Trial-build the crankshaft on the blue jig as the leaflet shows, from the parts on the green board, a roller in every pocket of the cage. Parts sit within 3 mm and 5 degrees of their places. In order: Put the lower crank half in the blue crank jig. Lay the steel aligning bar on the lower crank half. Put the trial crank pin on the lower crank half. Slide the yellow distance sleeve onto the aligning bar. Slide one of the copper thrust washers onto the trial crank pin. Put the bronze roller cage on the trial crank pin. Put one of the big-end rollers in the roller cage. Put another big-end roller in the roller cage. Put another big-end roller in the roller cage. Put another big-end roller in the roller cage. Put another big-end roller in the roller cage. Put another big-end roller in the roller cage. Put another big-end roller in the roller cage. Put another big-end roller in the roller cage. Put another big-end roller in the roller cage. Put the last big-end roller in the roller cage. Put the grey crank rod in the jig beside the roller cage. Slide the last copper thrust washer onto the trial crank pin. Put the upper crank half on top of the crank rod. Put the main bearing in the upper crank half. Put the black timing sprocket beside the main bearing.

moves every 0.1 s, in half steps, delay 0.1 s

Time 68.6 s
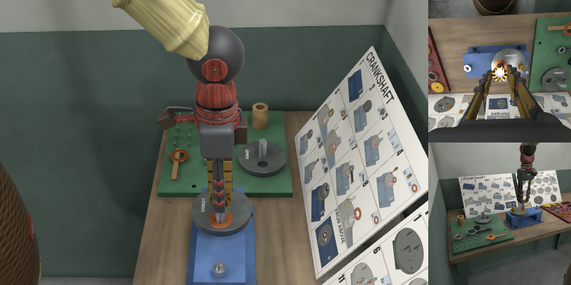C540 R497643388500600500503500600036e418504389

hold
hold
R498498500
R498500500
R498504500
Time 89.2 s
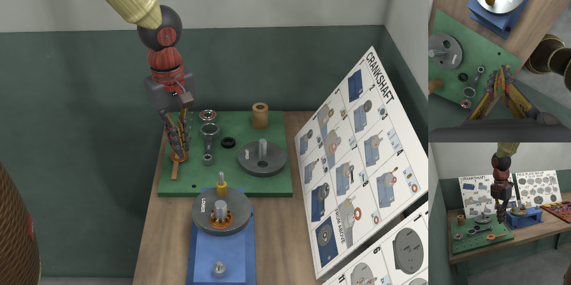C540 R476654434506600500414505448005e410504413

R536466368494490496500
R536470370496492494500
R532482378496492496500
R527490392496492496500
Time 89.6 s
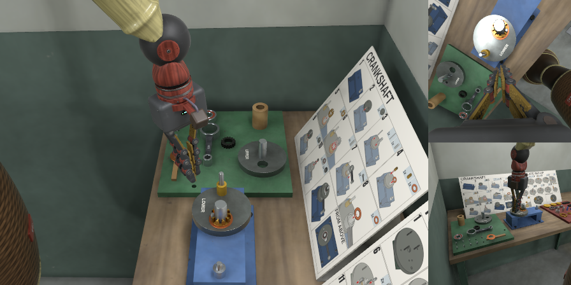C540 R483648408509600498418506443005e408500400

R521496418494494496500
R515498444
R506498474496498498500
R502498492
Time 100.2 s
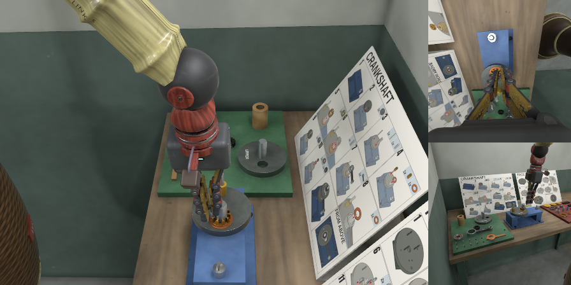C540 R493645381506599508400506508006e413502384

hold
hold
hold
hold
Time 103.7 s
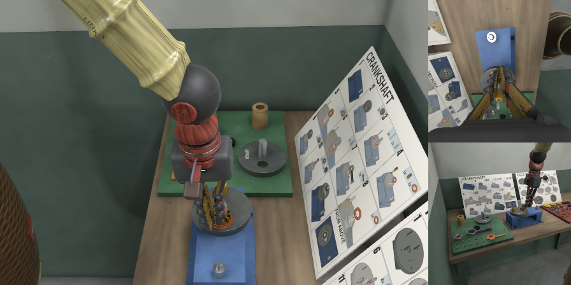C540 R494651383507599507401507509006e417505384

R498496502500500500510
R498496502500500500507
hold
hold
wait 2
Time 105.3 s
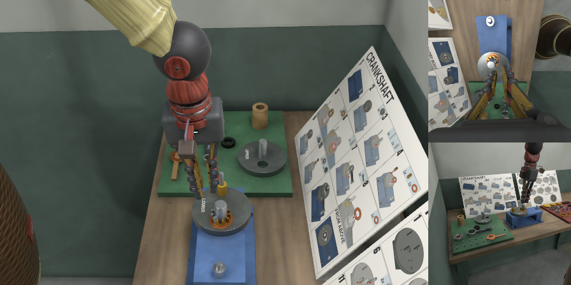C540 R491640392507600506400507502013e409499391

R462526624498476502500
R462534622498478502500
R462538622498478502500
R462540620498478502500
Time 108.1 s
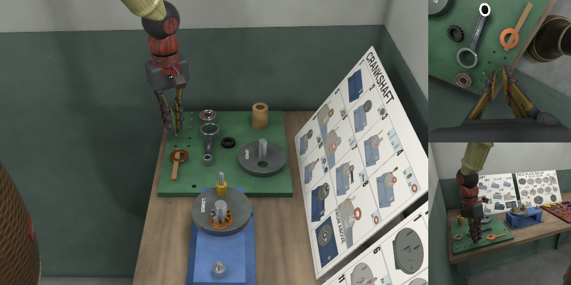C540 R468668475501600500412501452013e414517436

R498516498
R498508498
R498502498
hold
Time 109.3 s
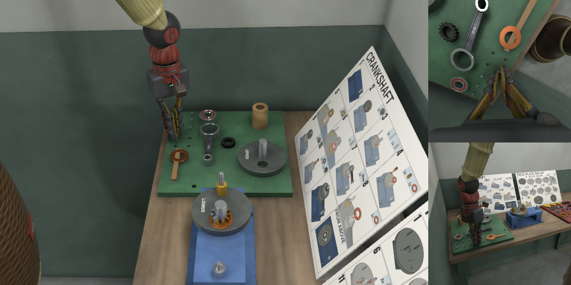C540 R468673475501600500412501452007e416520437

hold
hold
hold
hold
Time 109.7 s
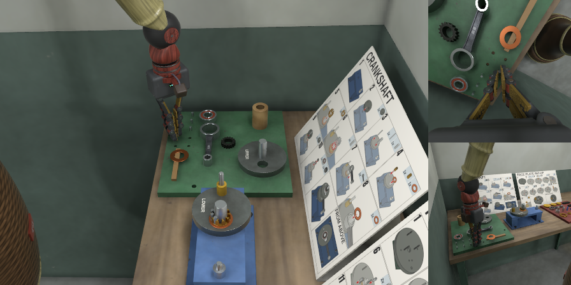C540 R468673475501600500412501452006e416520437

hold
R500496496
R500494496
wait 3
R498476496
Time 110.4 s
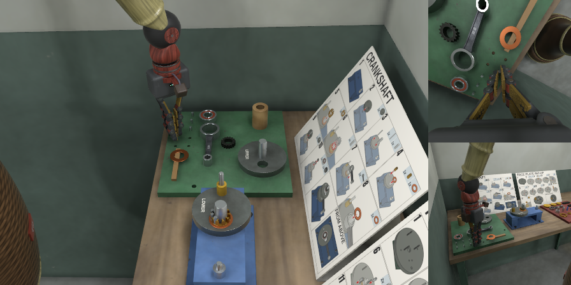C540 R468673474501600500412501452006e416519437

R500456492
R506446472500504498500
R515450444498510498500
R525448416498514498500
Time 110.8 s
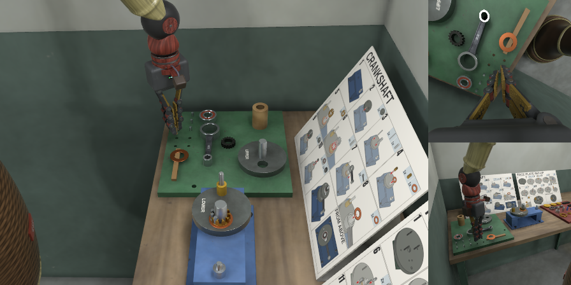C540 R469665471502600500411502454006e413515434

R531444396496518500500
R535440386496520498500
R536440382494520498500
R536442380494520496500
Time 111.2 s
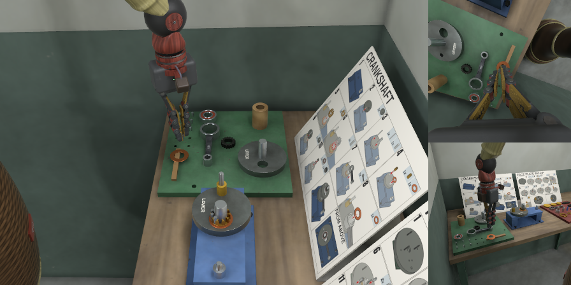C540 R475654450503600498406502466006e412507422

R538444380494520496500
R538446378494522496500
R538448376494522498500
R538454374494522496500
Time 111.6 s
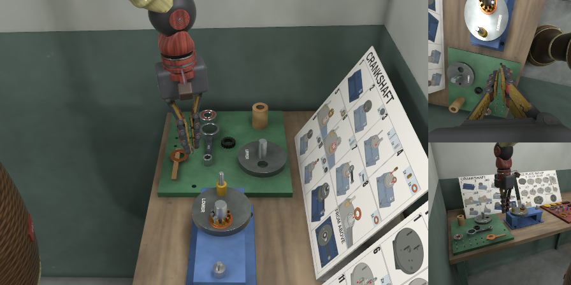C540 R483644426505600495402504480006e409501409

R538464376494520496500
R533496394494518496500
R525530418496514496500
R515548450496510498500
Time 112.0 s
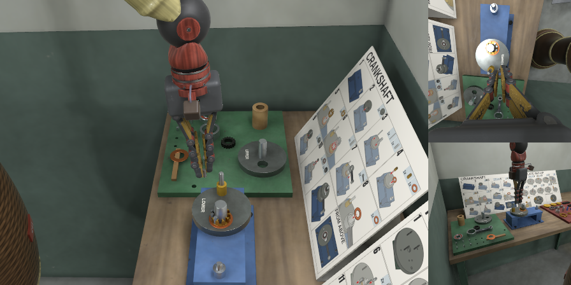C540 R490640402506600492400505493006e409499398

R508542472
R502522488
hold
hold
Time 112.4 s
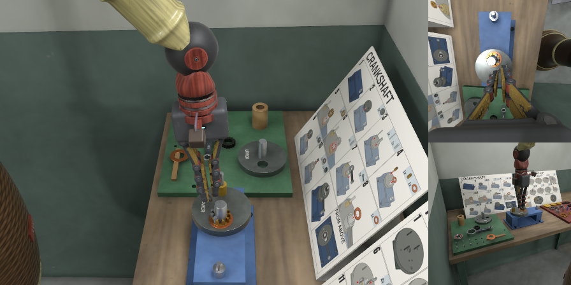C540 R492647397506599490400506496006e415503396

hold
hold
hold
R500498502
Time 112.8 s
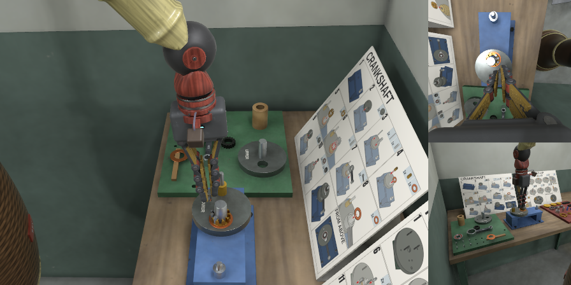C540 R492647397506599490400506496006e415503396

R500498502
hold
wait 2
R500498496
R502500492
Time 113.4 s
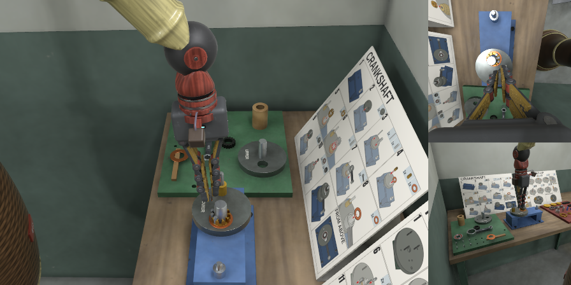C540 R492647397506599490400506496006e415503397

R504500490
R504500490500498500500
R504500490
R502500492
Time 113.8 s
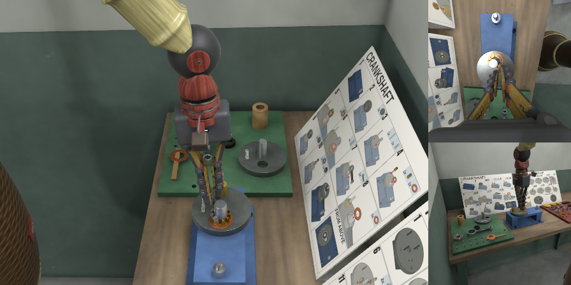C540 R493648396506599491400506495006e416504396

R502502494
R500504494
R500504496
hold
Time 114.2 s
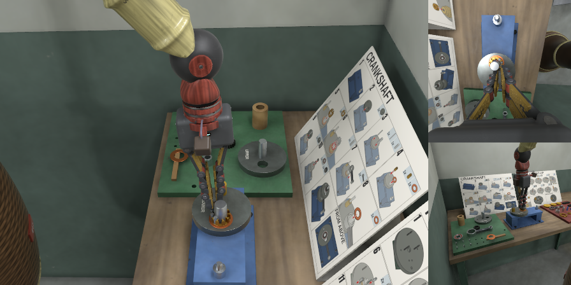C540 R494649394506599490400506495006e417504395

R498498500
R498500500
R498502500
R498502500
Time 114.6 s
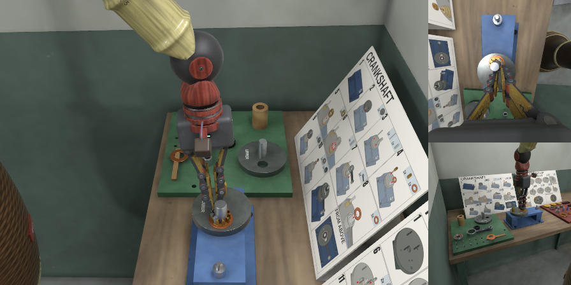C540 R494650394506599490400506495006e417505395

R498500500
R498500500
R498500500
hold
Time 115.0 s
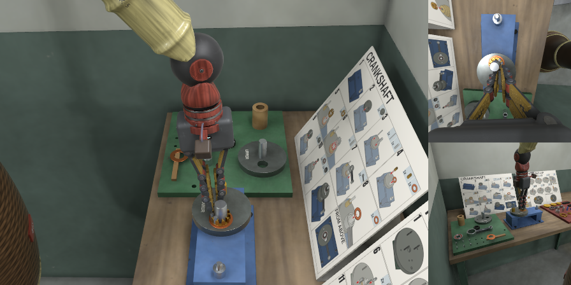C540 R494651394506599490400506495006e418505395

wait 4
R496496498
hold
hold
hold
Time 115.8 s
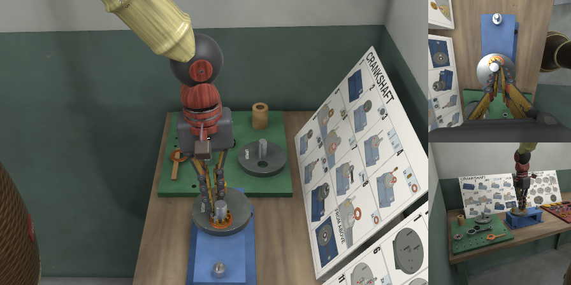C540 R494651394506599490400506495006e418505395

R498496500500500500510
R498496500500500500507
hold
hold
hold
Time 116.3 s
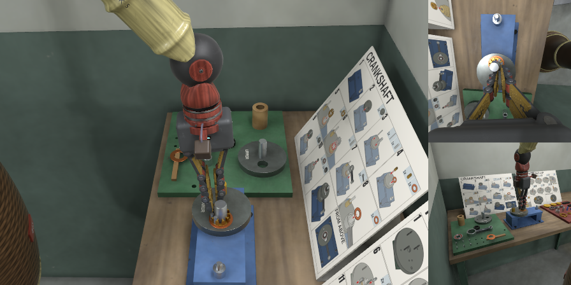C540 R494651394506599490400506495007e418505395

hold
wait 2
R498478502
R496458506
R496440514500498498500
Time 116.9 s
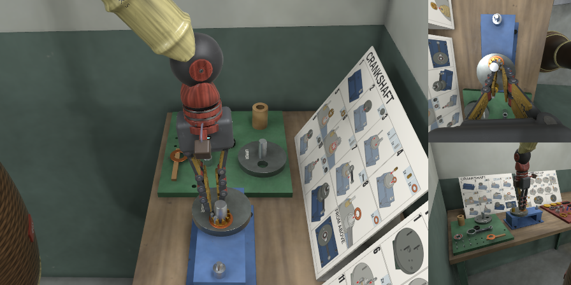C540 R494651394506599490400506495013e417505395

R490438528500496500500
R487446562502494502500
R481466594502492504500
R476494616502488504500
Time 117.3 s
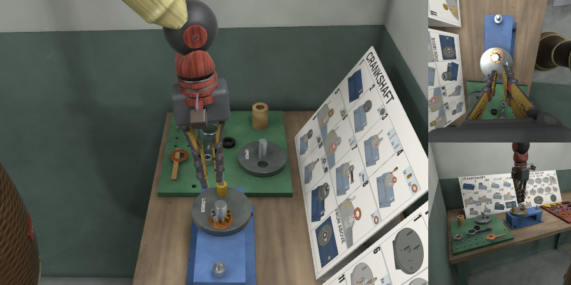C540 R493638401507599491400506493013e410499397

R474516622504488504500
R472534622504488504500
R472542618504488504500
R472546618506488504500
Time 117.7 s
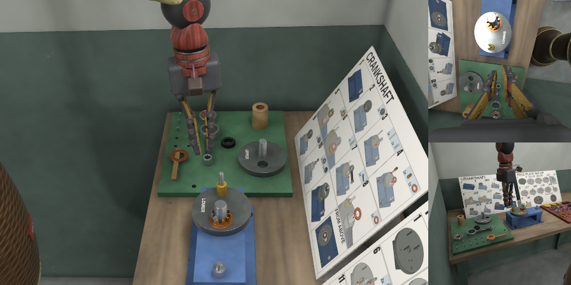C540 R488640425505600493401504485013e410501407

R475546616506488502500
R475548616506488502500
R475550616506488502500
R475552614506488502500
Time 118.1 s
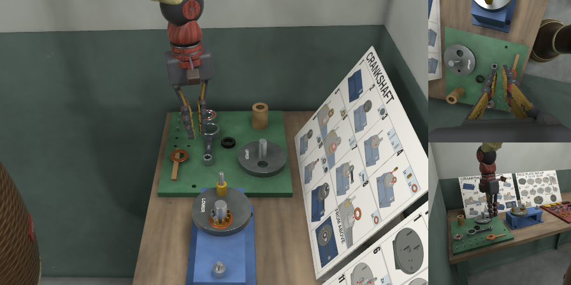C540 R483650449503600495403502477013e414507420

R477554610506488502500
R479550598506490502500
R481542584506492502500
R485530562506494502500
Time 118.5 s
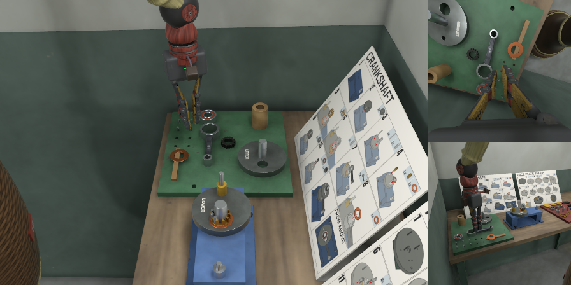C540 R479661472502600497405501469013e417516433

R489520540504496500500
R496510518
R498502504502498500500
hold
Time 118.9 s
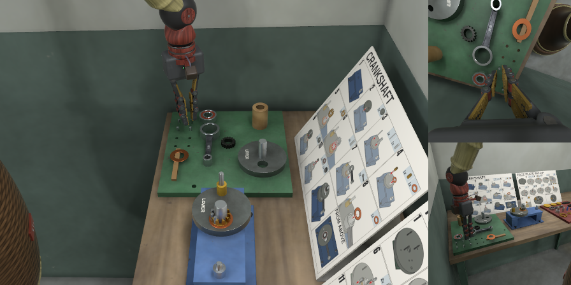C540 R477666482501600499406501466013e417521439

hold
hold
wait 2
R500496496
hold
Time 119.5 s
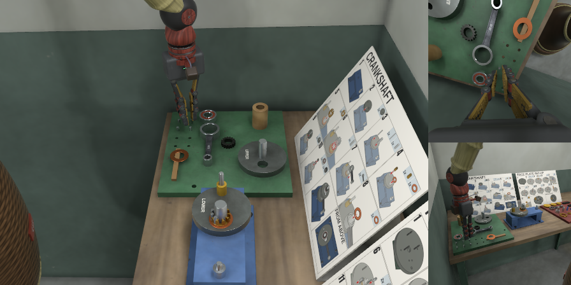C540 R477667482501600499406501465013e418521439

hold
hold
R498510498
R498524498
R498528496
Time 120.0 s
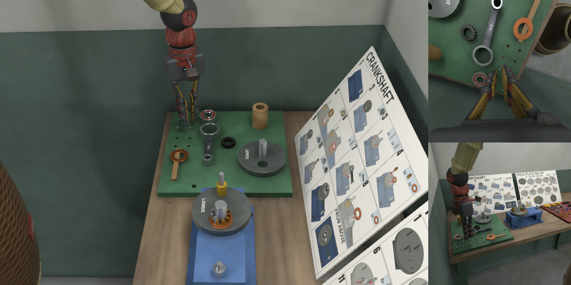C540 R477667482501600500406501465013e418521439

R500518498
R500510498
R498504496
R498500496
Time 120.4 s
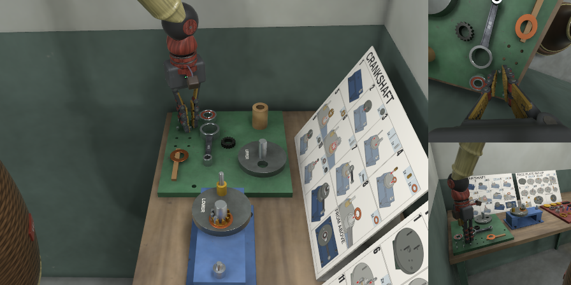C540 R477672482501600499406501465013e420524441

hold
R498498498500500498487
hold
hold
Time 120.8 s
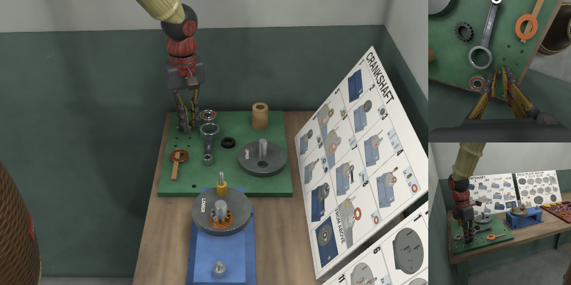C540 R477673482501600499406501466013e420525441

hold
hold
hold
hold
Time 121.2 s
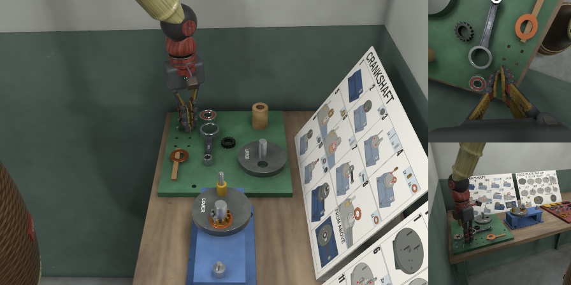C540 R477673482502600499406501465007e420524441

hold
hold
hold
hold
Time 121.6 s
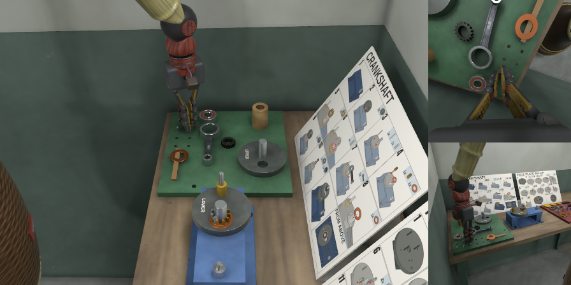C540 R477673482502600499406501465005e420524441

hold
R498476498
R500456494500502500500
R504442480500506500500
R509444456500512502500
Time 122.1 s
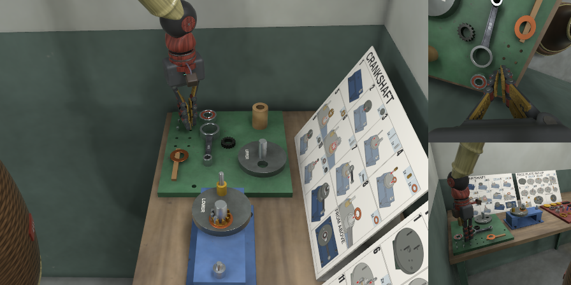C540 R477669482502600499406502466005e418522439

R517446430498522502500
R521446408496530500500
R525444394496534500500
R525442388494534500500
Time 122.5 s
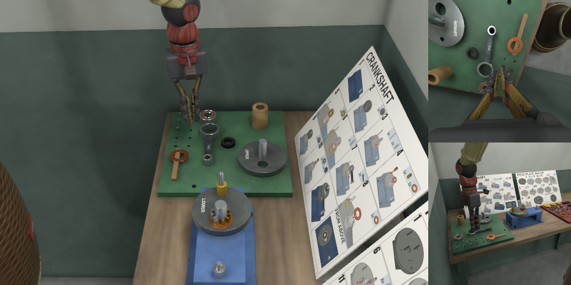C540 R480659469501600499402501479005e416514431

R527444388494536500500
R527448388494536500500
R527450386494536500500
R528452384494536498500
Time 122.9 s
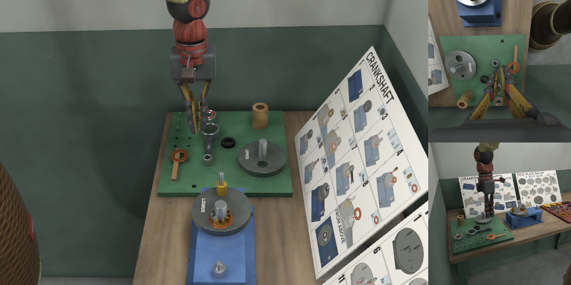C540 R486648447501600496400501504005e415507418

R528454384494538498500
R528454382492538498500
R528460382492536498500
R528468384494536498500
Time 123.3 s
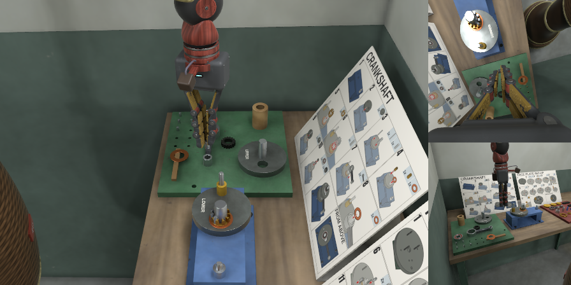C540 R491639423500600493405503530005e413502407

R523494398494532498500
R519518416494526498500
R513532444496518498500
R508528466498512498500
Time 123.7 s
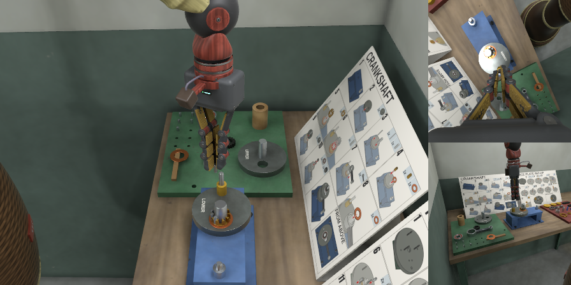C540 R496637403500599490414505550005e415502399

R500516486
R498504496
hold
hold
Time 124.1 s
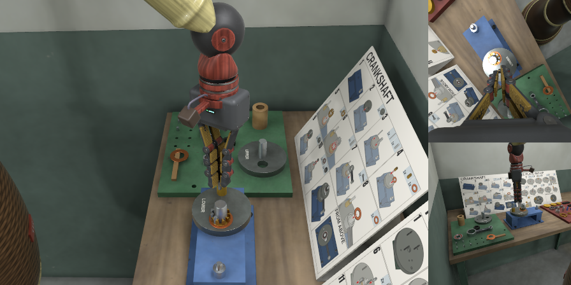C540 R498641398500599489417506555005e418504397

hold
hold
hold
R498498500
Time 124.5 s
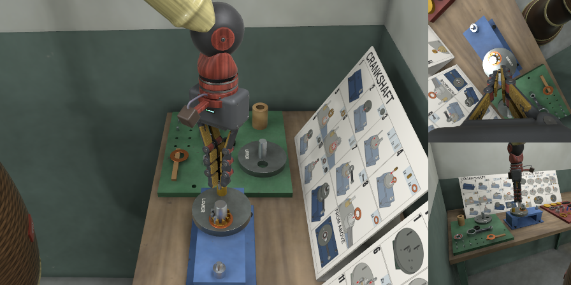C540 R498641398500599489417506555005e418504397

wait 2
R498496500
hold
R498498500
R498502496
R498508494
R498508494
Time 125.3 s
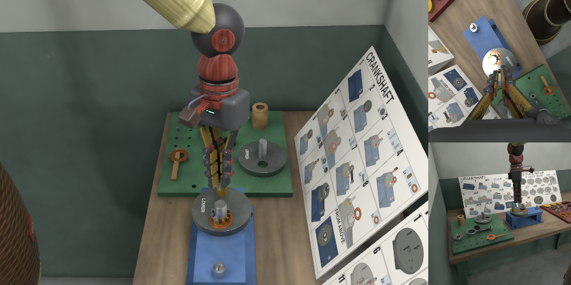C540 R498642398500599489416506555005e418505397

R496508494
R498506494
R498508494
R498508494
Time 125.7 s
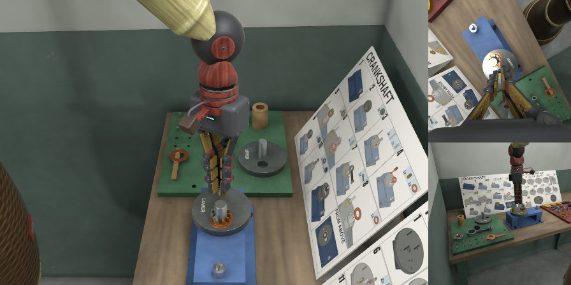C540 R498644397500599489417506555005e419505397

R496508494
R496506494
R498506496
R498506496
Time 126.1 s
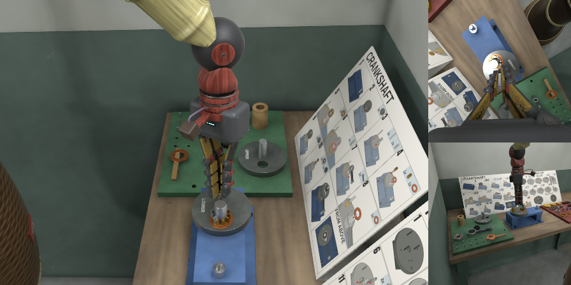C540 R498646396500599489417506555005e420506396

R498506496
R498504496
R498502496
R498502496
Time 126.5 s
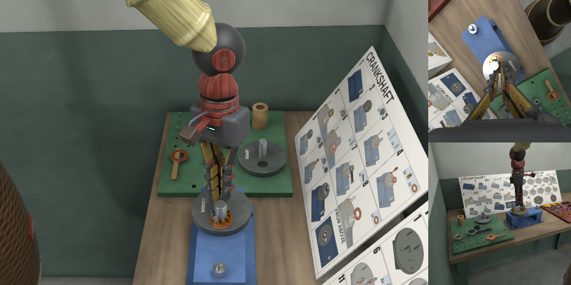C540 R498648395500599489417506555005e421507396

R498504496
R498504496
hold
R496500498
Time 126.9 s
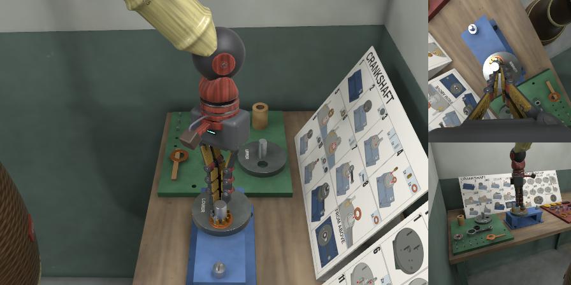C540 R498649395500599489416506555005e422508396

R496500500
R496500500
R498500500
R500502498
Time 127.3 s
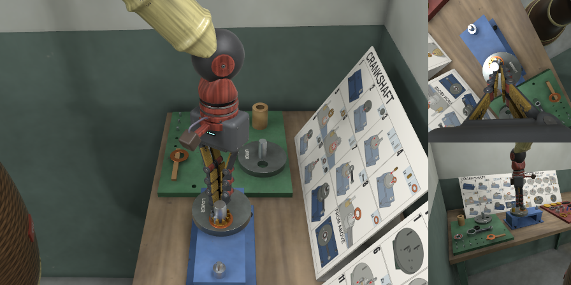C540 R498650395500599489416506555005e422508396

hold
R498500498
hold
hold
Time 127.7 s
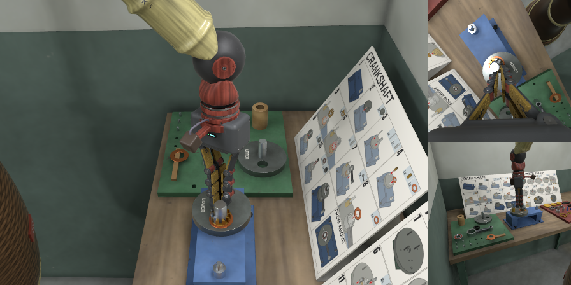C540 R498651395500599489416506555005e423509396

hold
R498498500
R498498500498500500510
R498498500498500500507
R498496500
